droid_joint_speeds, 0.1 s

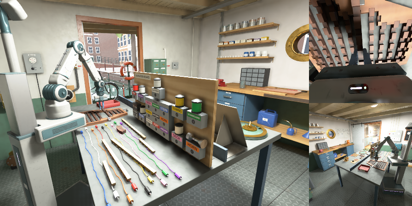R joints -17 33 -8 121 10 27 -61, 478 74 939, -1 0 -100, 88 -47 -1, 15. Torso joints 611. Base. Camera -473 -1106 1348, 82 51 -25, 53 -85 -2

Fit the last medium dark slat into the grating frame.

[0.09, 0.16, 0.04, 0.01, 0.07, -0.18, -0.11, 1.00, 0.001, 0.000, 0.000, 0.00]
